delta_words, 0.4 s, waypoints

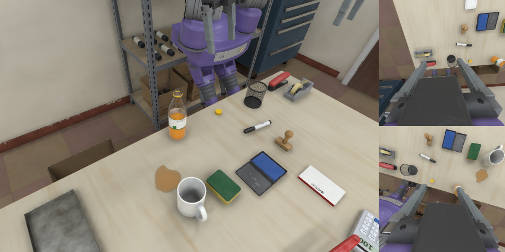R 102 259 577, 23 97 -2, -67 14 -73, 80. L 484 217 687, 0 100 0, -79 0 -61, 80. Camera 632, 3 72 69, 100 -5 0

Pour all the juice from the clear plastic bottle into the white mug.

R left 69 down 38 near 10 tipnear 7 ccw 9 tipright 13 L right 0
